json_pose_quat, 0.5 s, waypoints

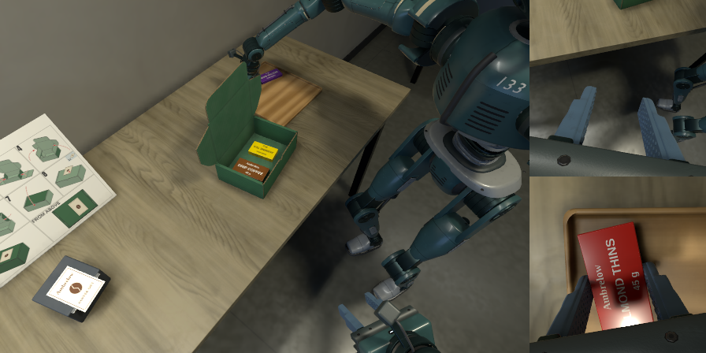R 452 -617 20, 18 -20 -96, -74 -67 0, 52. L 534 273 249, 2 -73 -68, -100 -1 -1, 45. Base. Camera 734 352 863, -20 -54 -81, -93 37 -2
{"right": {"position": [0.452, -0.617, 0.020], "rotation": [0.055, 0.905, -0.404, 0.122], "gripper": 0.052}, "left": {"position": [0.534, 0.273, 0.249], "rotation": [0.276, 0.650, -0.647, 0.287], "gripper": 0.045}, "base": [0.000, 0.000, 0.000]}

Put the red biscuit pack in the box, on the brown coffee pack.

{"right": {"position": [0.445, -0.612, 0.053], "rotation": [0.055, 0.904, -0.405, 0.121], "gripper": 0.049}}
